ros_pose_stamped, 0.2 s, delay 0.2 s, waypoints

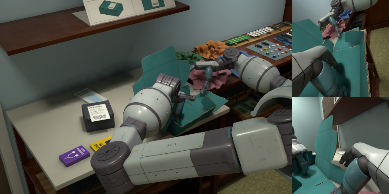R 841 -164 852, -25 72 -65, 67 61 42, 85, tips 21 5 154, 30 110 155, 6 111 155. L 708 36 823, 1 0 -100, -63 78 -1, 30, tips 21 -23 153, 22 -92 154, 9 -55 93. Base. Camera -287 881 1732, 70 -48 -52, -57 -82 -2
right_pose: {position: {x: 0.8409, y: -0.1638, z: 0.8525}, orientation: {x: -0.293, y: -0.858, z: -0.333, w: 0.257}}
right_gripper: {position: 0.0851}
right_thumb: {thumb_x: 0.0214, thumb_y: 0.0052, thumb_z: 0.1537}
right_index: {index_x: 0.0296, index_y: 0.1105, index_z: 0.1550}
right_middle: {middle_x: 0.0059, middle_y: 0.1109, middle_z: 0.1545}
left_pose: {position: {x: 0.7083, y: 0.0356, z: 0.8228}, orientation: {x: -0.333, y: 0.943, z: -0.002, w: 0.004}}
left_gripper: {position: 0.0297}
left_thumb: {thumb_x: 0.0211, thumb_y: -0.0232, thumb_z: 0.1525}
left_index: {index_x: 0.0217, index_y: -0.0920, index_z: 0.1541}
left_middle: {middle_x: 0.0085, middle_y: -0.0545, middle_z: 0.0927}
base: {forward: 0.0000, left: 0.0000, turn_left: 0.000}

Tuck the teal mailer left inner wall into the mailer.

right_pose: {position: {x: 0.8292, y: -0.1275, z: 0.8518}, orientation: {x: -0.191, y: -0.900, z: -0.349, w: 0.177}}
right_gripper: {position: 0.0714}
right_thumb: {thumb_x: 0.0216, thumb_y: 0.0189, thumb_z: 0.1536}
right_index: {index_x: 0.0296, index_y: 0.1014, index_z: 0.1550}
right_middle: {middle_x: 0.0059, middle_y: 0.1037, middle_z: 0.1545}
left_pose: {position: {x: 0.7084, y: 0.0387, z: 0.8157}, orientation: {x: -0.331, y: 0.943, z: -0.005, w: 0.002}}
left_gripper: {position: 0.0294}
left_thumb: {thumb_x: 0.0191, thumb_y: -0.0232, thumb_z: 0.1535}
left_index: {index_x: 0.0217, index_y: -0.0910, index_z: 0.1551}
left_middle: {middle_x: 0.0085, middle_y: -0.0546, middle_z: 0.0926}
base: {forward: 0.0000, left: -0.0005, turn_left: 0.000}
